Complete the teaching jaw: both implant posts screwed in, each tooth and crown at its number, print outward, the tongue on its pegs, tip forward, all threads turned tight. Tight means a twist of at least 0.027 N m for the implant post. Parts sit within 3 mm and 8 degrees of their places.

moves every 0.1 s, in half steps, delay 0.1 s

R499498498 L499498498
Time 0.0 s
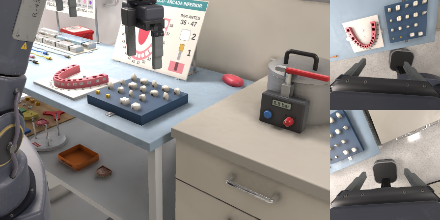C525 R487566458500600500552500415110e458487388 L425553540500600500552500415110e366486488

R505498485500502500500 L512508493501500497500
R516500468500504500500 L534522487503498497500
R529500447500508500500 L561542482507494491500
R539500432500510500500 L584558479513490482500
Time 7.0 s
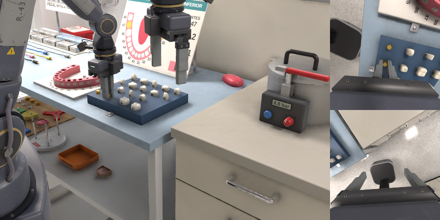C525 R501565435500600500541501409110e457485373 L454616528500600501556500583012e408500501

L484420525500468500500
L469422548500438500500
L459444567499418498500
L455468574500406500500e484500508
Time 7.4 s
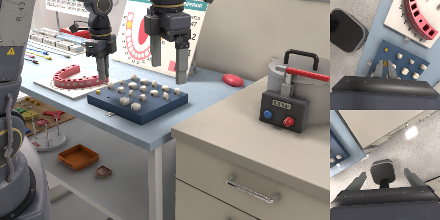C525 R501565435500600501541501409110e457485373 L451603533500600501537499593012e401494498

L450486578500402500500e497508516
L449494581500402500500e506512517
L449500581500402500500e513516519
L451508580500402500500e517522523
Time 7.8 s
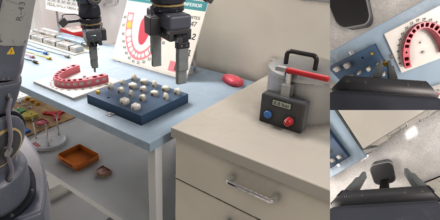C525 R501565435500600501541501409110e457485373 L440599551500600500461500592012e399495500

L453520575500406500500e534530524
L457534567502414499500e556538518
L472544545503444501500e560540512
L484546525503472501500e549536512
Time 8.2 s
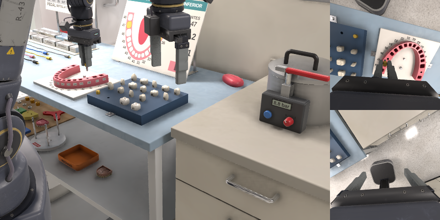C525 R501565435500600500541500409110e457485373 L431604566500600500414500551012e406501504

L495530508502492499500e526522507
L496510501
hold
hold
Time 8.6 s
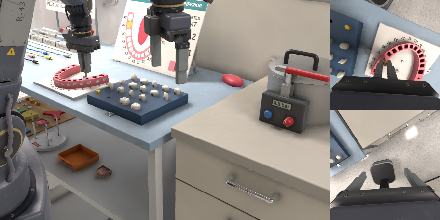C525 R501565435500600500541500409110e457485373 L430609568500600500411500545012e412506506

hold
hold
L501498497
hold
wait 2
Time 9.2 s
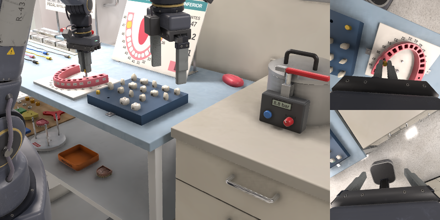C525 R501565435500600500541500409110e457485373 L430609568500600500411500545012e412506506

L499498498
L501502497
L503506497e515508499
L500510496e518510497
L501508497e518510497
L499508498e516510498
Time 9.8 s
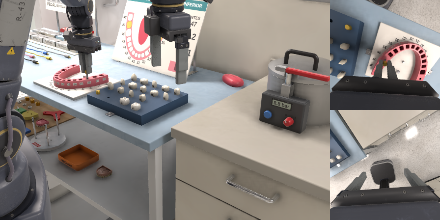C525 R501565435500600500541500409110e457485373 L430610568500600500411500545012e414507506

L499508498e516512498
L499508496e515510499
L499506498e513510500
L499504498
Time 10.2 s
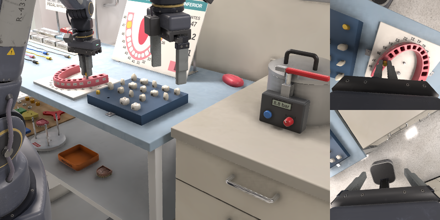C525 R501565435500600500541500409110e457485373 L430613568500600500411500545012e417508505

L499504498
hold
hold
L499498498500546500500
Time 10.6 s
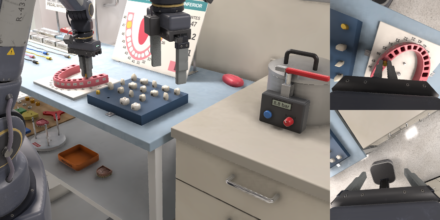C525 R500565435500600500541500409110e457485373 L430614568500600501411500545012e418509505

L499498496500592500500
L499500496500616500500
L499500496500614500500
L499498496500616500500
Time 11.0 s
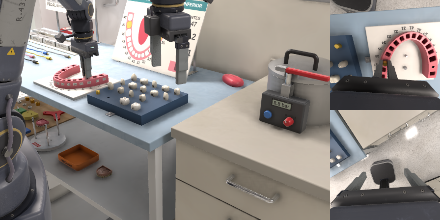C525 R501565435500600500541501409110e457485373 L430614568500600501436500577012e413508507

L500498496498616501500
L500498496500618500500
L500498496500618500500
L499498496500616500500
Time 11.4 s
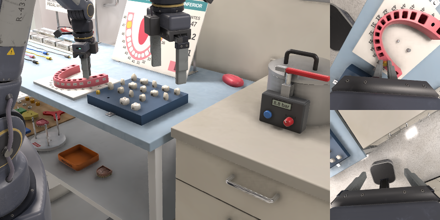C525 R501565436500600500541500409110e457485373 L430614568500600500514500599012e406506511

L499498496500618500500
L499498496500618500500
L499498496500616500500
L499498496500616500500
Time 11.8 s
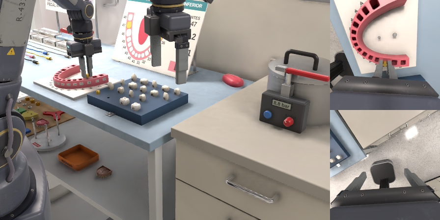C525 R501565436500600500541500409110e457485373 L430614568500600501588500547012e400506514

L499498496501618502500
L499498496501618502500
L499498496498618501500
L499498496498618501500
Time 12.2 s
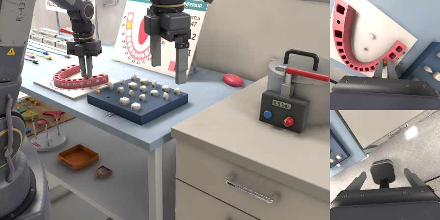C525 R501565436500600500541500409110e457485373 L430614568500600501594500466012e394507517

L499498496500618500500
L499498496500618500500
L499498496500616500500
L499498496500616500500
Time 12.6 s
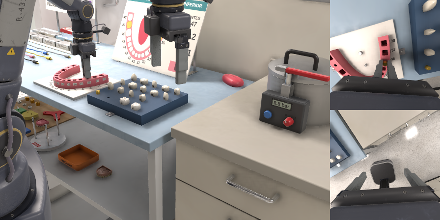C525 R501565436500600500541500409110e457485373 L430614568500600500538500408012e389508520

L499498496500618500500
L499498496501620502500
L499498496501618502500
L499498496500614500500
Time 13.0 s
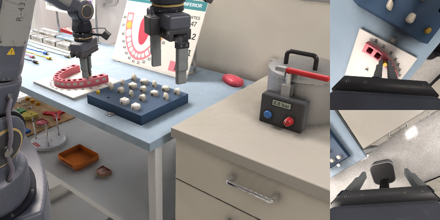C525 R500565436500600500541500409110e457485373 L430614568500600500456500410012e384510522

L499498496500618500500
L499498496500618500500e475518518
L499498496500618500500
L499498498500616500500
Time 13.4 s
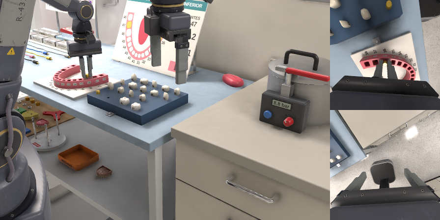C525 R501565436500600500541500409110e457485373 L430614568500600501404500471012e380513525

R499500496 L499498498500610500510
L499498498500570500508
L499498498500528500500
hold
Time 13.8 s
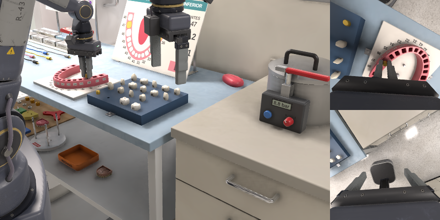C525 R500565435500600500541500409110e457485373 L430614568500600500409500541012e376516527

hold
hold
hold
hold
L499498496500454500500
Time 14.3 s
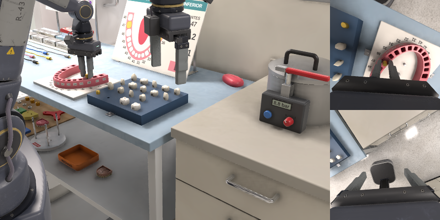C525 R500565435500600500541500409110e457485373 L430614568500600500410500543020e376516527

L499498496500406500500
L501496497500384500500
L499498498500382500500
L499498498500384500500
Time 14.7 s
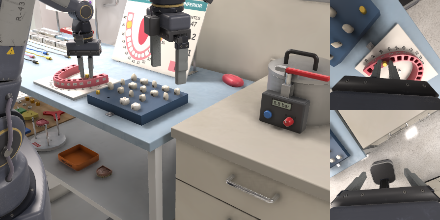C525 R500565435500600500541500409110e457485373 L430614568500600500400500492020e379514526

L499498498500384500500
L499496498500382500500
L499496498500384500500
L499498496500382500500
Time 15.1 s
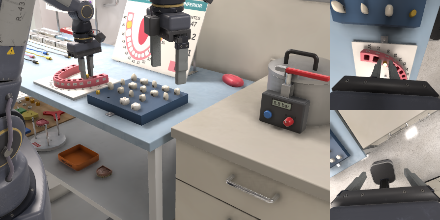C525 R500565435500600500541500409110e457485373 L430614568500600500431500428020e383511523

L499498498500384500500
L499498498500384500500
L499498498500382500500
L499498496500384500500
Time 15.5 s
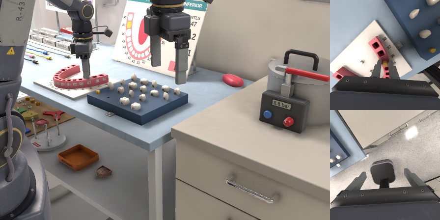C525 R500565435500600500541500409110e457485373 L430614568500600500507500400020e388509520

L499498498500382500500e522496490
L499498498500384500500
L497498499500382500500
L499498498500384500500
